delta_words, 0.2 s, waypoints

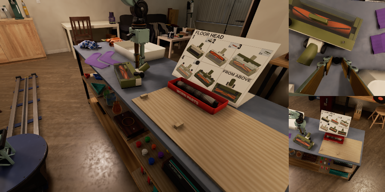R -30 365 920, 0 100 -1, -51 1 86, 43. Base. Camera 391, 1 56 83, 100 -1 0

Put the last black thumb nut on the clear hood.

R right 0 tipaway 0 close 27
